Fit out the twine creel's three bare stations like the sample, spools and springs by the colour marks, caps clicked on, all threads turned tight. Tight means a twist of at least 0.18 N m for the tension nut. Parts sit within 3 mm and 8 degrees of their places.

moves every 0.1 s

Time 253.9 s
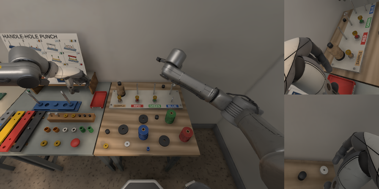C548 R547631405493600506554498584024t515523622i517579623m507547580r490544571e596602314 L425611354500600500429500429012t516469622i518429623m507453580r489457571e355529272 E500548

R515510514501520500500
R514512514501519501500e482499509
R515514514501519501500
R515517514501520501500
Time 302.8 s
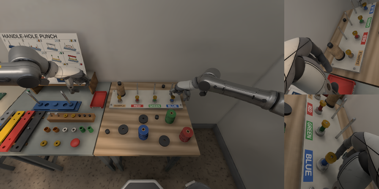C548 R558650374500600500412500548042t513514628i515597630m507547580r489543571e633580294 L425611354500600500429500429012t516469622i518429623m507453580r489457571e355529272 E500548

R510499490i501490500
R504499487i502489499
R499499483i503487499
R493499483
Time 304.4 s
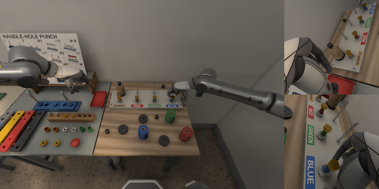C548 R553650373500600500412500548039t513513628i516590630m507547580r489543571e632582296 L425610354500600500429500429012t516469622i518429623m507453580r489457571e354529272 E500548

R512500502i501498500
R517499502
R517499500i500495500
R514500496i500491500
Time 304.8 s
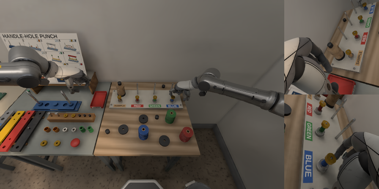C548 R558650374500600500412500548042t513513628i516596630m507547580r489543571e633581295 L425610354500600500429500429012t516469622i518429623m507453580r489457571e355529272 E500548

R511500491i501489499
R507500487i502488499
R501500484i503490499
R496500484i502495500
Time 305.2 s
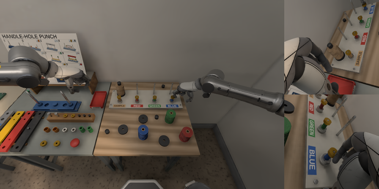C548 R561650370500600500413500549036t513513628i516583628m507547580r489543571e636580291 L425610354500600500429500429012t516469622i518429623m507453580r489457571e354529272 E500548

R491500486
R489500491i501503501
R488501496i500506501
R489501501i500507501e493502509
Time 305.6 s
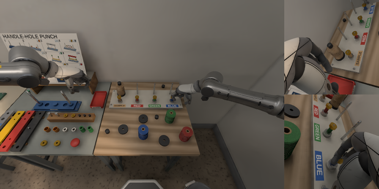C548 R558650367500600500412500548035t513513628i518581629m507547580r489543571e636581291 L425610354500600500429500429012t516469622i518429623m507453580r489457571e354529273 E500548

R490500506i499509501
R494499510i499510501
R499499513i498509501
R504499514i497507500
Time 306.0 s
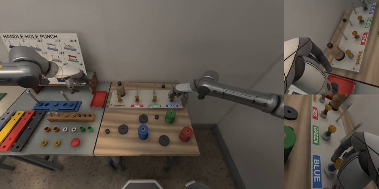C548 R555650370500600500412500547039t513513628i519590630m507547580r489543571e634582294 L425611354500600500429500429012t516469622i518429623m507453580r489457571e355529273 E500548

R510499514i497504500
R513499509i497498500
R515499503i498494500
R514499497i498492500
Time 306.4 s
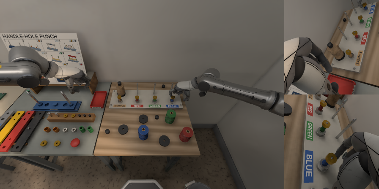C548 R558650373500600500412500548043t513513628i516598630m507547580r489543571e633581295 L425611354500600500429500429012t516469622i518429623m507453580r489457571e355529272 E500548

R511499492i500490500
R507499488i502489500
R502500485i502488499
R497500483i502491499
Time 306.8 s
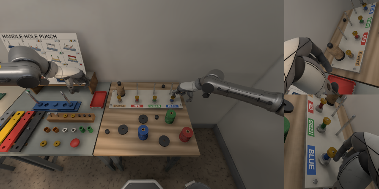C548 R561650371501600500413500549040t513513628i514593630m507547580r489543571e636580291 L425611353500600500429500429012t516469622i518429623m507453580r489457571e354529272 E500548

R490500482i502492499
R488500488i501500500
R487501496i501502501
R488500502i500505501
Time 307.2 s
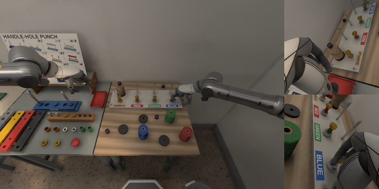C548 R558650367500600500413500549035t513513628i517581628m507547580r489543571e636581291 L425610354500600500429500429012t516469622i518429623m507453580r489457571e354529273 E500548

R490500506i500508501
R495500510i499509501
R499499513i499509501
R504499514i498508500
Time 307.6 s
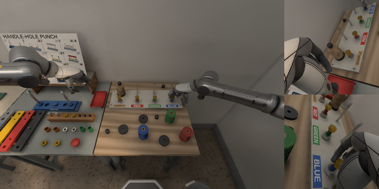C548 R554651370500600500412500547038t513513628i519588630m507547580r489543571e633582294 L425610354500600500429500429012t516469622i518429623m507453580r489457571e355529273 E500548

R510499514i497506500
R514499510i497499500
R515499504i497495500
R514499497i498492500
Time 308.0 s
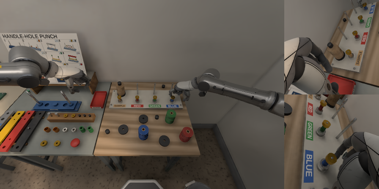C548 R558650373500600500412500548043t513514628i516598630m507547580r489543571e633581295 L425611354500600500429500429012t516469622i518429623m507453580r489457571e355529272 E500548

R512499491i500491500
R507499488i502490500
R502499485i502488499
R497500482i503487499
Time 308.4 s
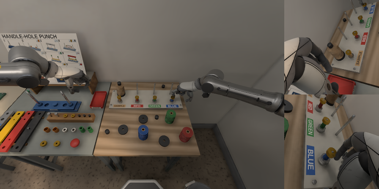C548 R561650371500600501413500550042t513513628i514596629m507547580r489543571e635580291 L425611353500600500429500429012t516469622i518429623m507453580r489457571e354529271 E500548

R491500480i503486499
R485501483i502493500
R485501494i501502501
R488501502i500505501e493501510
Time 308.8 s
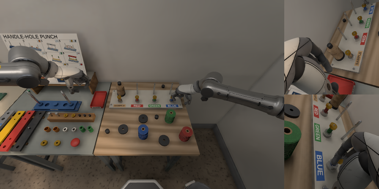C548 R557650367500600500413500549034t513513628i517580628m507547580r489543571e636581292 L425610354500600500429500429012t516469622i518429623m507453580r489457571e354529273 E500548

R492500507i500508501
R494499511i499509501
R495499515i498512501
R493499518500498500500t501505496i497507497
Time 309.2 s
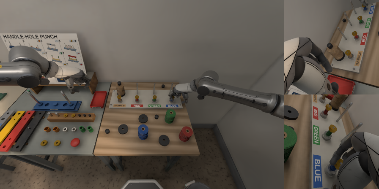C548 R554650370500600500412500547032t513513628i520577628m507547580r489543571e633582296 L425610354500600500429500429012t516469622i518429623m507453580r489457571e354529273 E500548

R491501518500492500500t500504499i496509500
R491501517501488500500t500507498i496505500m500500498r500500498
R492501511500487500500t501508499i499494499m500500496r500500497
R494499503500486500500t500506499i500494499r500500497
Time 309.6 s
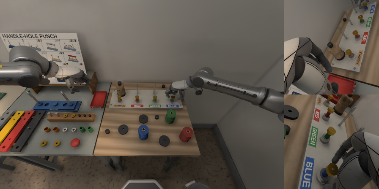C548 R551651375500600500406500533027t514521625i517581627m507547578r489544569e628582300 L425611354500600500429500429012t516469622i518429623m507453580r489457571e355529272 E500548

R496497499500485500500t499497499i499504499m500500502r500500502
R498498499500488500500t500498497i499503497m500500504
R499499500500494500500t500502497i500499497
Rt501507498i501493498
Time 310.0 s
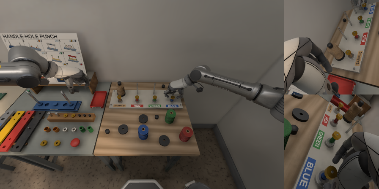C548 R549651376500600500402500517027t515521622i516581624m507547580r489544571e624582305 L425610354500600500429500429012t516469622i518429623m507453580r489457571e354529272 E500548

Rt500502500i500497500
Rt501503500i501496500
Ri500497499
R500499499500503500500t501509498i502491497m500500497r500500498
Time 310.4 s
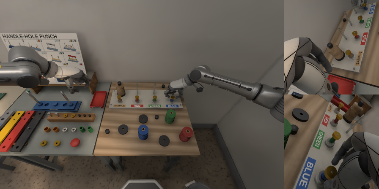C548 R549651375500600500402500517019t516526622i517575624m507547580r489544571e624582304 L425610354500600500429500429012t516469622i518429623m507453580r489457571e354529272 E500548

R500499500500508500500t500501500i500498500m499500500r500500501
R500499500500508500500t500502500i500497501m500500501r500500501
R500499499t500498501i500497502r500500501
hold
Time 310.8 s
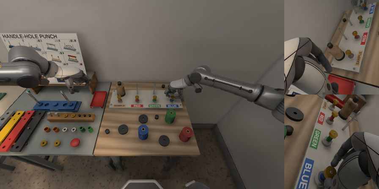C548 R549651376500600500403500526015t516528622i518571624m507547580r489544572e625582303 L425610354500600500429500429012t516469622i518429623m507453580r489457571e354529272 E500548

Ri501495500
Rt500503500i500497499
Rt501513497i502488494m500500498r500500498
Rt502522493i504480489m500500496r500500497
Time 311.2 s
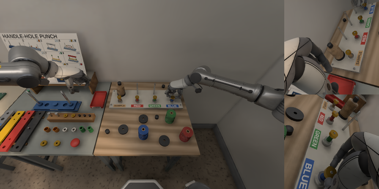C548 R549651376500600500403500526011t516530622i518567623m507547579r489544570e625582303 L425610354500600500429500429012t516469622i518429623m507453580r489457571e354529272 E500548

Rt502525490i505476486r500500497
Rt502524491m500500497r500500497
R500499498500501500500t502525491i502476487m500500497r500500497
R501498499500507500500t502525491m500500497r500500497
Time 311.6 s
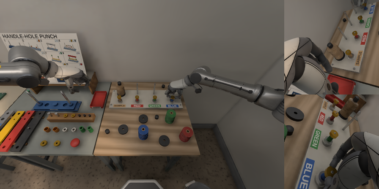C548 R549651375500600500403500526009t517531622i519566623m507547575r489544567e625582303 L425610354500600500429500429012t516469622i518429623m507453580r489457571e354529272 E500548

R501499500500514499500t502525491m500500497r500500497
R501499500501519500500t503525491m500500497r500501497
R501499499501521500500t502525491m500500497r500501497
R502499499501521500500t502523492i503479489m500500497r500501497
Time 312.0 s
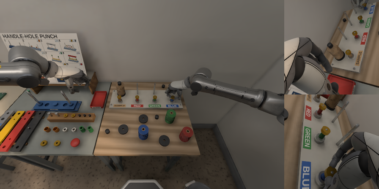C548 R549651376500600500414500551009t517532622i520566623m507547571r489545562e628583300 L425610354500600500429500429012t516469622i518429623m507453580r489457571e354529272 E500548

R501499499500520500500t502524491i503477487m500500497r500501498
R501499498500514500500t502524490m500501498
R500499498500507500500t503524490i505477487m500501498r500502499
Rt502524490m500501499
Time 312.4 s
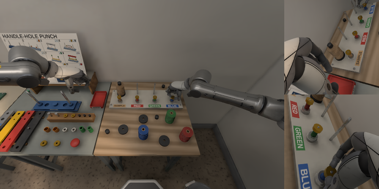C548 R549651376500600499424501565009t517532622i519565623m507548568r489546561e629587297 L425610354500600500429500429012t516469622i518429623m507453580r489457571e354529272 E500548

Rt503524490
Rt503524490
R501499499501506500500t503524490
R501499498501514500500t503524490
R501499498500519500500t503524491
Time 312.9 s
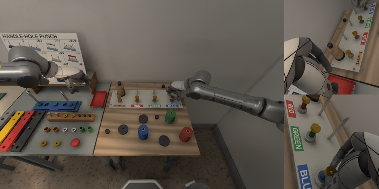C548 R549651376500600500429500571009t517532622i519565623m507548568r489547560e629589296 L425610354500600500429500429012t516469622i518429623m507453580r489457571e354529272 E500548

R501499499500520500500t502524491
R501499499500515500500t502524491
R501499499500508500500t502524491
Rt502524490
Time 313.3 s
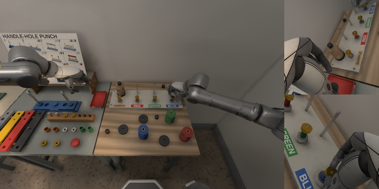C548 R549651376500600500444500583009t517532622i519565623m507548568r489547560e628594294 L425610354500600500429500429012t516469622i518429623m507453580r489457571e354529272 E500548

Rt502524491
Rt502524491
R501499498500507500500t502524491
R501499498500514500500t502524491
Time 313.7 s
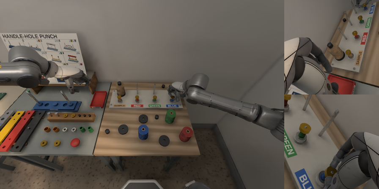C548 R549651376500600499449500586009t517532622i519565623m507548568r489547560e627595293 L425610354500600500429500429012t516469622i518429623m507453580r489457571e354529272 E500548

R501499498500514500500t502524490
Rt502524490
Rt502524490
Rt502524491i505477488
Rt502524491
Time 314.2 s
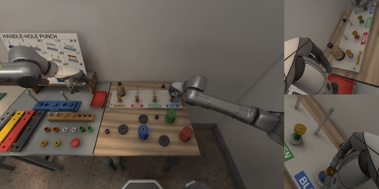C548 R549651376500600499457500590009t517532622i519565623m507548568r489547560e626598293 L425610354500600500429500429012t516469622i518429623m507453580r489457571e354529272 E500548

R501499499500507500500t502524491
R501499498500515500500t502524490e493509501
R501499498500514499500t502525490
R501499498501508499500t502525490
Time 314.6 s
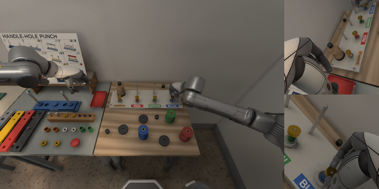C548 R549651376500600499469501595009t517532622i518566623m507548568r489547560e625600293 L425610354500600500429500429012t516469622i518429623m507453580r489457571e354529272 E500548

Rt502525490
R501499498500501500500t502525490
Rt502525490
Rt502525490
Rt501522491i504479489
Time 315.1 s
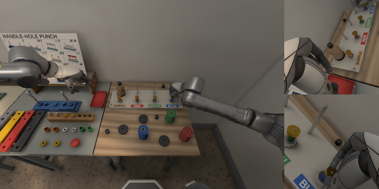C548 R549651375500600500470500596009t517532622i518566623m507548568r489547560e624601293 L425610354500600500429500429012t516469622i518429623m507453580r489457571e354529272 E500548

Rt501510497i502490496
Rt500499500i499500500
Ri499500500
Rt500499500i499500500
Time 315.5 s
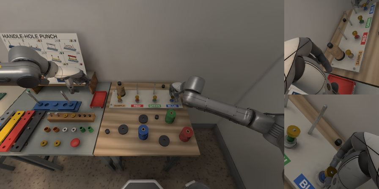C548 R549651375500600500471500596012t516530622i518568624m507548568r489547560e624601293 L425610354500600500429500429012t516469622i518429623m507453580r489457571e354529272 E500548

Ri500500499
Rt500499500i500501499
Rt499495500i499506499m500500502r500499502
Rt499493500i499508500m500499506r500498505
Rt499496500i498508500m500500506r500499506
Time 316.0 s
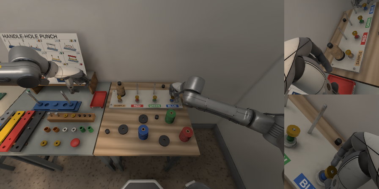C548 R549651375500600500471500596019t516526622i518573623m507548570r489546562e624601293 L425610354500600500429500429012t516469622i518429623m507453580r489457571e354529272 E500548

Rt500499500i500503500m500500507r500499506
Rt500502500m500500506r500499505
R500498500i500498500m500499505r500498504
R500491499r500499503
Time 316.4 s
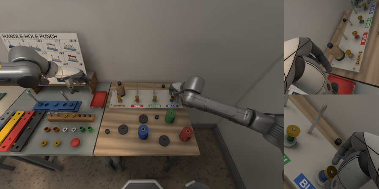C548 R549651376500600500471500596020t516525622i517576623m507547578r489544569e624601293 L425610354500600500429500429012t516469622i518429623m507453580r489457571e354529272 E500548

R500482499t500499500i500501500m500500502
R495478495500500501500t499495500i499505500
R486478490499500502500t498492502i499508502
R474483483499499503500t498490505i499510505
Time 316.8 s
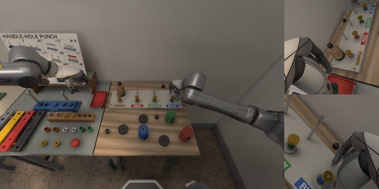C548 R547644374499600499471500596026t515521623i517580624m507547580r489544571e625598294 L425610354500600500429500429012t516469622i518429623m507453580r489457571e354529272 E500548

R464488476499498504500t498490507i500509507
R458494471498498505500t498492505i500507506
R455499470498498506500t499496503
R455504470498498506500
